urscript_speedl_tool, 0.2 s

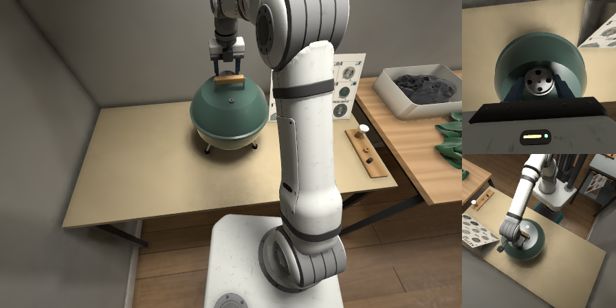R -14 442 634, 1 100 1, 99 -1 13, 61. Camera 1490, 0 84 55, 100 0 0

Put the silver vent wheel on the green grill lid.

speedl(in_tool([0.002, -0.002, 0.029, 0.00, 0.00, 0.00]), a=5)
rq_move(137)
